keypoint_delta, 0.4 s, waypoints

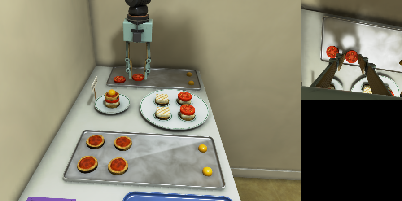R -45 472 941, 0 100 0, 100 0 -1, 57. Camera 521, 2 55 83, 100 -3 0

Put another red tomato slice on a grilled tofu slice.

R542473432504500501495500501
